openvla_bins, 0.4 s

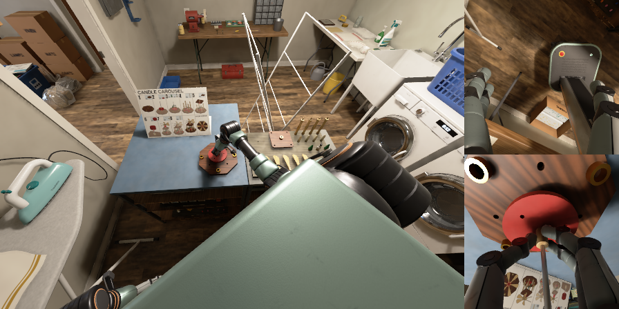R -81 -16 884, -31 39 87, -59 64 -50, 6, tips 0 -14 145, 12 8 146, -12 11 146. L -309 460 500, -4 59 81, 81 -46 37, 126, tips 0 75 145, 12 -74 147, -12 -74 147. Base. Camera 1597, 0 -57 -82

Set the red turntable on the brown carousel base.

128 129 130 128 128 128 0 128 128 128 128 128 128 128 128 128 128 128 128 128 128 128 255 128 128 128 128 128 128 128 128 128 128 128 128
